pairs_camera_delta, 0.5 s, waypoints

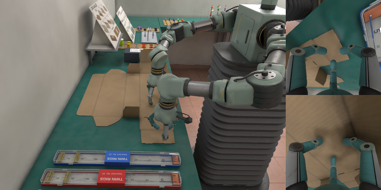R 65 20 1202, -3 87 49, 52 44 -74, 64, tips 0 -39 145, 32 18 144, -38 22 145. L 83 147 911, -2 75 66, 1 66 -75, 37, tips 0 27 133, 23 -13 133, -23 -13 132. Base. Camera 1436, 2 -86 -50

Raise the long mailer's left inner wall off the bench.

R: position x=+3 y=+8 z=+9 rotation rx=+0.8 ry=+0.5 rz=-0.4 grip=+5 thumb thumb_x=+0 thumb_y=-2 thumb_z=+1 index index_x=+4 index_y=+2 index_z=+2 middle middle_x=+0 middle_y=+0 middle_z=+2 | L: position x=-7 y=+28 z=+8 rotation rx=-1.0 ry=-0.2 rz=+0.2 grip=+1 thumb thumb_x=+0 thumb_y=+0 thumb_z=+0 index index_x=+0 index_y=+0 index_z=+0 middle middle_x=+0 middle_y=+0 middle_z=+0 | base forward=+0 left=-1 turn_left=+0.0
